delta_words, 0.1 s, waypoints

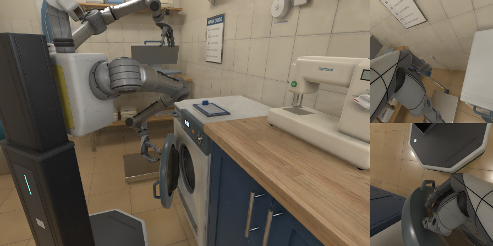R -153 580 1007, 86 35 -37, -47 81 -34, 20, tips 16 33 134, 25 69 135, 7 69 135, -11 69 132. L -106 -12 1334, 0 100 0, -45 0 -89, 104, tips 9 10 133, 25 -112 135, 6 -113 135, -11 -113 131. Camera 1211, 0 35 94, 100 0 0

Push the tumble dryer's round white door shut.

R right 83 near 7 ccw 7 open 1t500499500i499500500m500501500r500500500 L left 1 tipaway 0
